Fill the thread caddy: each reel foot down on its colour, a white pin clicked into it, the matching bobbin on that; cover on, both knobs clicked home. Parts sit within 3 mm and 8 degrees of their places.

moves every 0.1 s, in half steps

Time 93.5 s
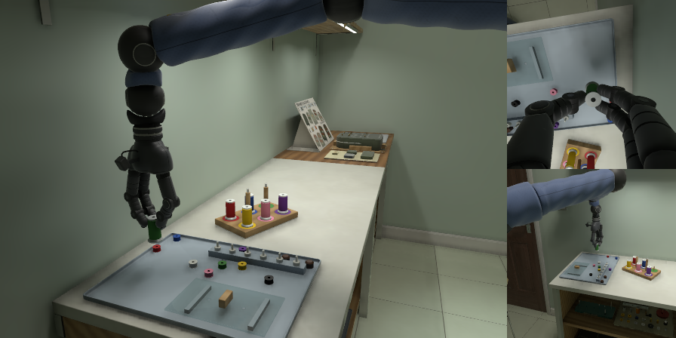C515 R444583447499600500418500557015t500481676i515518678m485517678e550465459

R564456583501498498500e564480534
R566458584e560488533
R565458585e559490530
R565464585e560488527
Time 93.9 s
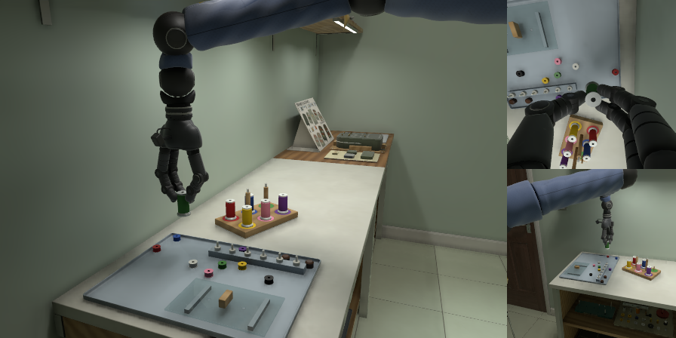C515 R459574468500600500417500556015t500481676i515518678m485517678e565461467

R564464583500498500500e559488524
R566466584
R567468586501498498500
R567472586
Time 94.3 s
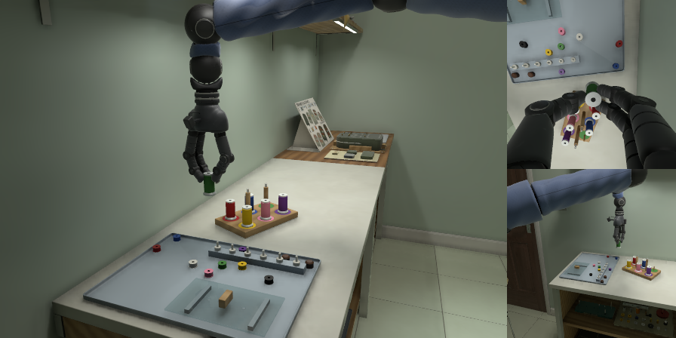C515 R473568486499600499416500554015t500481676i515518678m485517678e579458472

R567474586e546498516
R568478589501498498500e545498513
R570482590e543502512
R569490587e536508512
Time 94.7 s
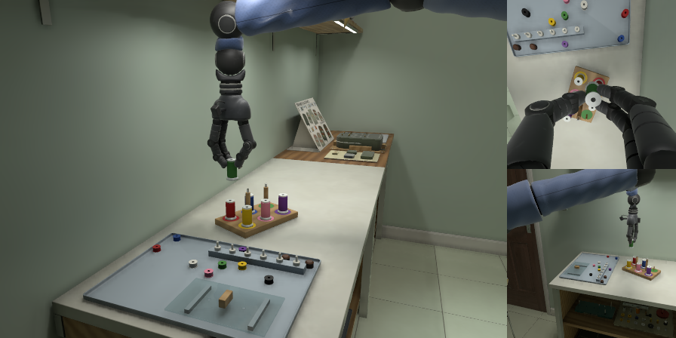C515 R487564505500600499416500554015t500481676i515518678m485517678e591458476

R569498587503498499500e535510511
R568506589e533514510
R565516585e522522510
R560532577500498500500e514526508
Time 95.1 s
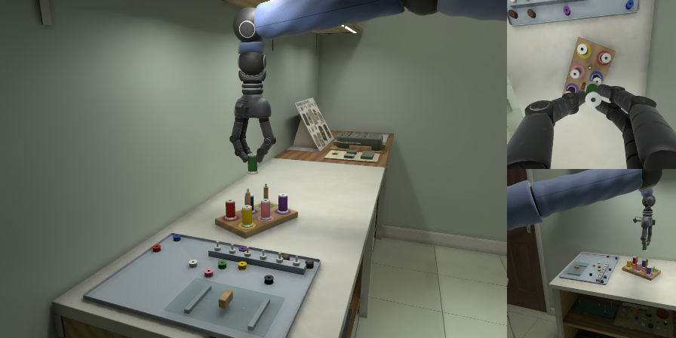C515 R500565521500600500415500553015t500481676i515518678m485517678e599460478

R554548567
R540560548
R528566532
R513560515
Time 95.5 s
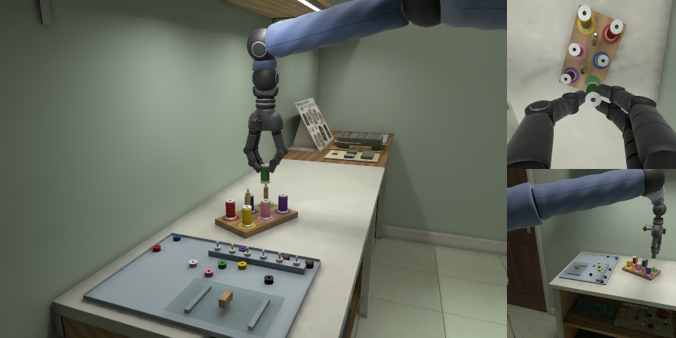C515 R510578535500600499414501552015t500481676i515518678m485517678e601466480

R507550503
R503532497
R502518496e486508498
R502506496e486504498
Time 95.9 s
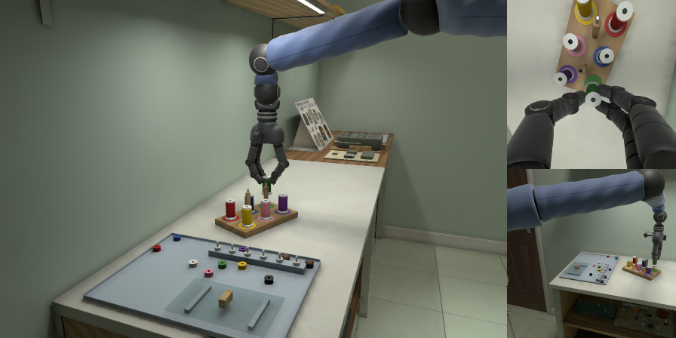C515 R511587536500600499415500552015t500481676i515518678m485517678e601470480

R500502496
hold
hold
hold
hold
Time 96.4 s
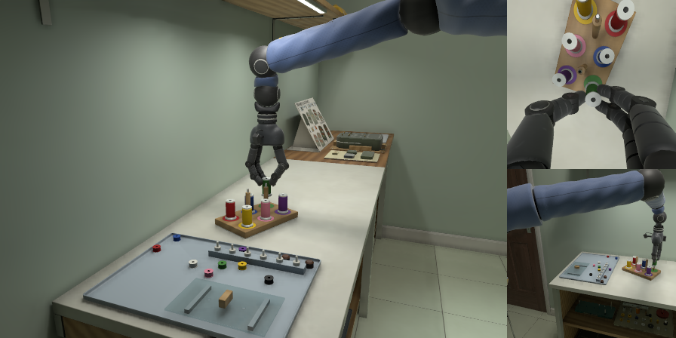C515 R511588536500600500415500552015t500481676i515518678m485517678e600470480

hold
R502494496
hold
hold
R502496496
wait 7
R502498496
R501502498
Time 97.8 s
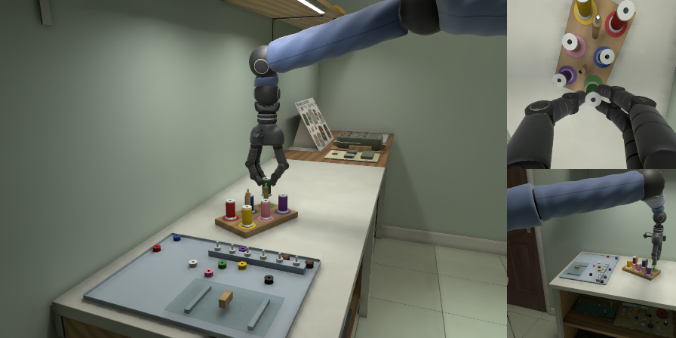C515 R511588536500600500415500552015t500481676i515518678m485517678e601470481

R500504500
R501506498
R502506496
R502506496
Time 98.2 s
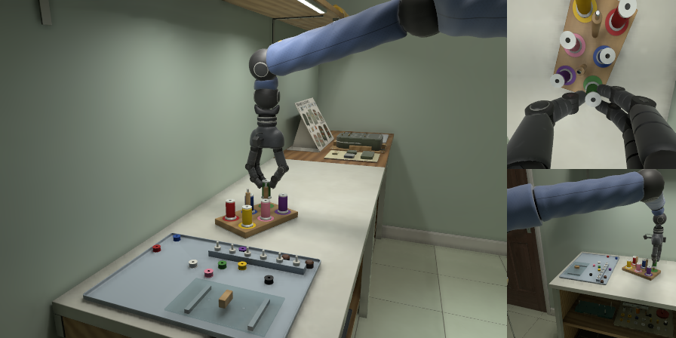C515 R511590536500600499415500552015t500481676i515518678m485517678e600471481

R502506496
R502506496
R502506496
R502506496
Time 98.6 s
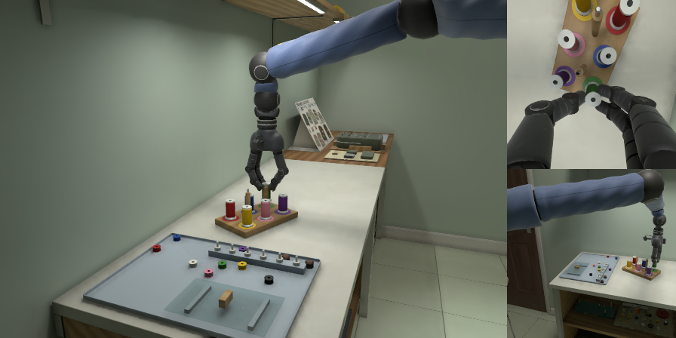C515 R511592536500600500415500552015t500481676i515518678m485517678e600472481

R502506496
R502506496
R502508496
R501508498
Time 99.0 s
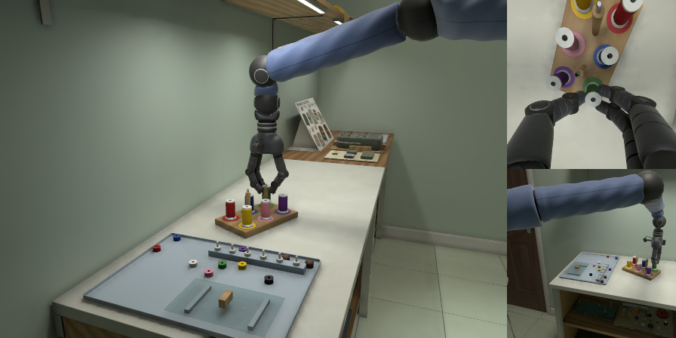C515 R511595536500600500415500552015t500481676i515518678m485517678e599473481

R501506498
R502506496
R502506496
R502506496
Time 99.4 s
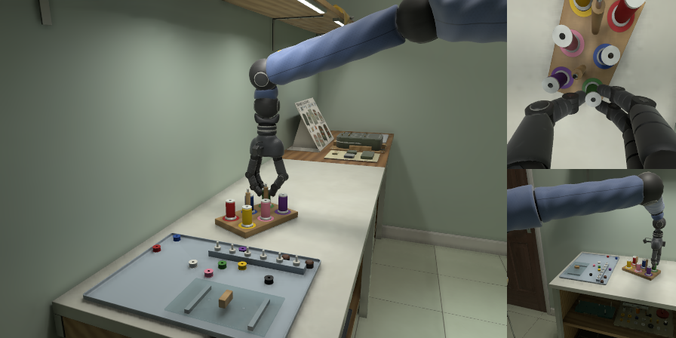C515 R510597536500600500415500552015t500481676i515518678m485517678e599474481

R502504496
hold
hold
R501496498
hold
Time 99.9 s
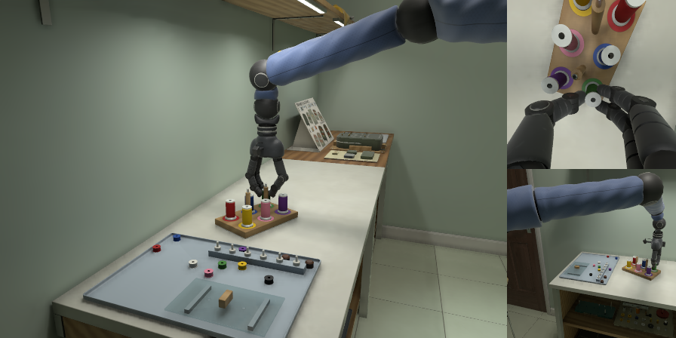C515 R510597537500600500415500552015t500481676i515518678m485517678e599474481

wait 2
Rm500492498
Rt500505498i500496499m500496499
Rt500499500i500501500m500500499
Rt500498500i500502500m500502500
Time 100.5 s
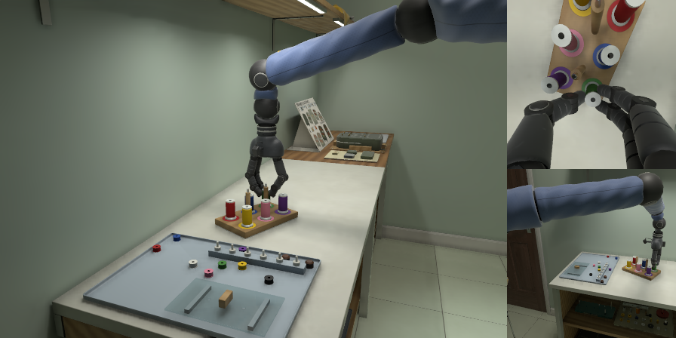C515 R510597537500600500415500552017t500479676i515519678m485518678e599474481

Rt500497500i500503500m500503500
Rt500497500i500504500m500504500
R502496496t500494500i500506500m500508500
Rt500496500
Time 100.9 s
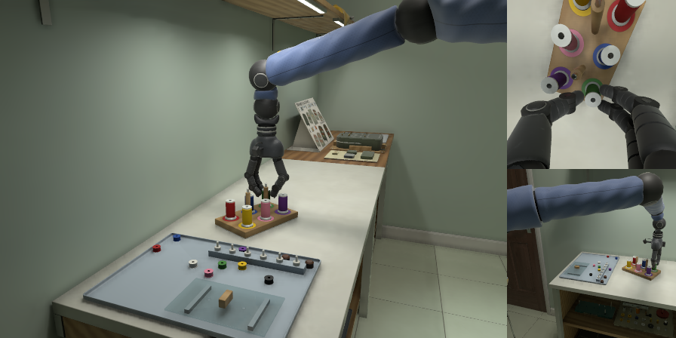C515 R510597537500600500415500552027t500474676i515524678m485523678e599475481

Rt500497500m500504500
hold
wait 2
R502486496
R502472496
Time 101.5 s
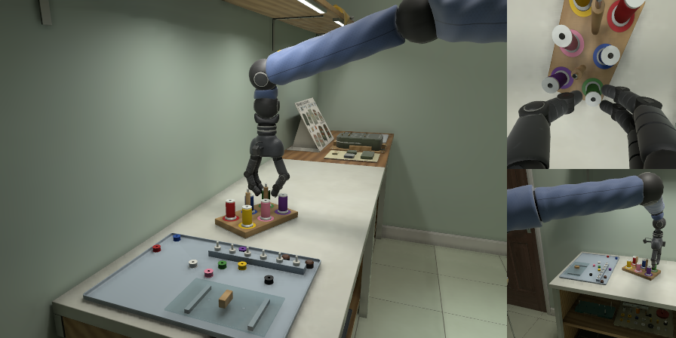C515 R510597536500600500415500552031t500473676i515526678m485526678e599474481

R502452496
R502438496
R502432496
R501436498
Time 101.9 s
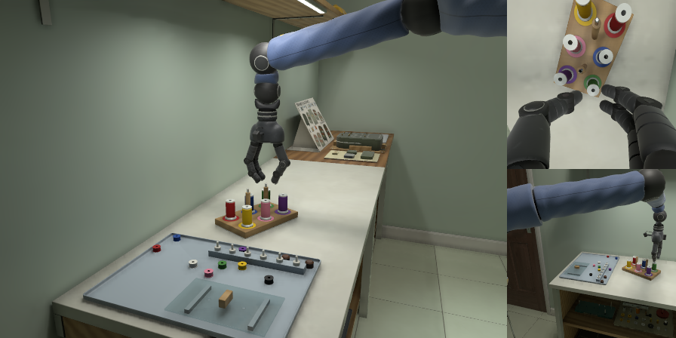C515 R511584536499600500415500552031t500473676i515526678m485526678e602470481

R501450498e487480494
R501464498
R502480496
hold
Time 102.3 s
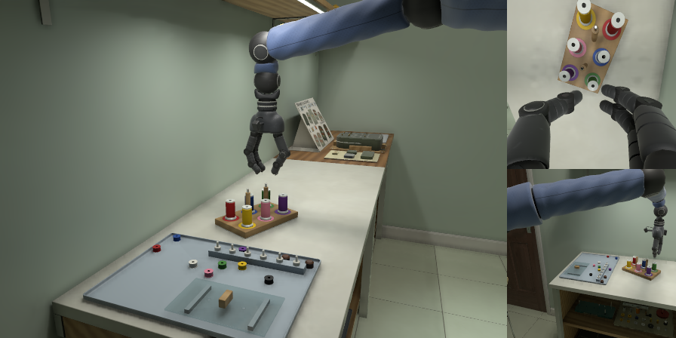C515 R511579536500600500415500552031t500473676i515526678m485526678e602466480

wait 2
Rt500497501i500503501m500503501
Rt500483505i500518505m500519505
Rt500463506i500535505m500542505
Rt500445501i500554501m500550501
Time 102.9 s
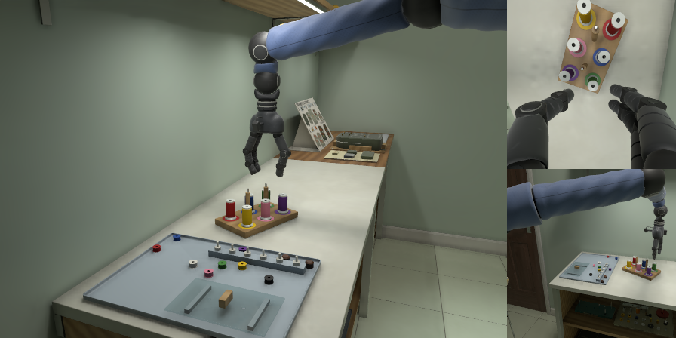C515 R511579536500600499415500552080t500448683i515550683m485553684e602466480

Rt500454496i500549495m500546495
Rt500471494i500532494m500529494
Rt500487496
Rt500494498
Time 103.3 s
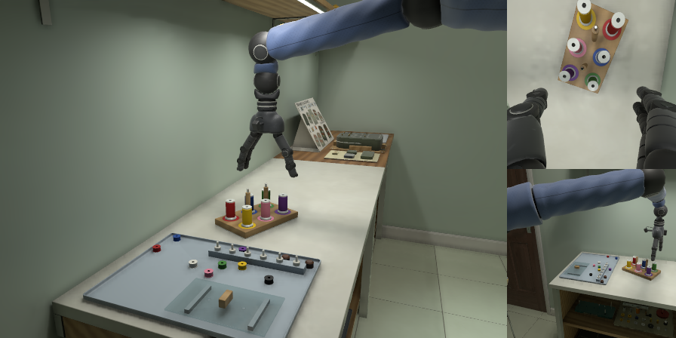C515 R511579536500600499415500552152t500410678i515589678m485589679e602466480

hold
R500496491500496500500t500508500i500492500m500492500
R494498480502490501500t500512500i500488500m500488500
R484500462502486501500i500489500m500489500
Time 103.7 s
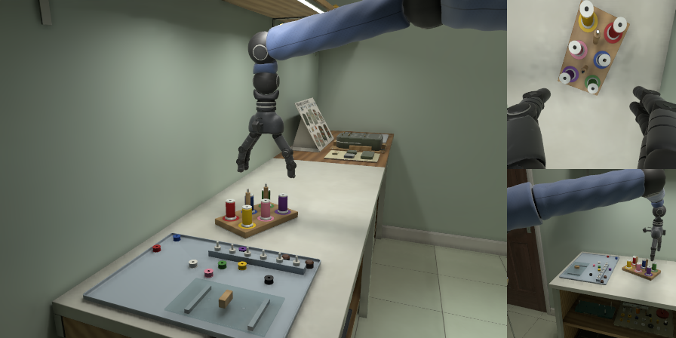C515 R509579534499600500412499548140t500418677i515580679m485580679e602466480

R477502444500484500500t500509499i500490499m500490499
R469506427500482500500t500507499i500489499m500489499
R462508411500480500500t500506500i500489500m500489500e482500496
R458510401499480502500t500506500i500488500m500488500e480498496
